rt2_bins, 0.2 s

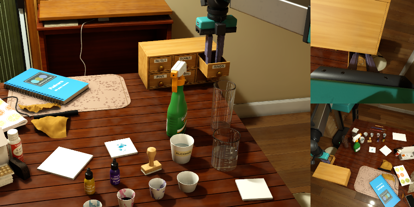R 811 261 85, 0 0 -100, 6 -100 0, 25. Camera -578 764 750, 85 -18 -49, -20 -98 2

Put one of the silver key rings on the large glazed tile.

0 128 128 150 128 128 128 209
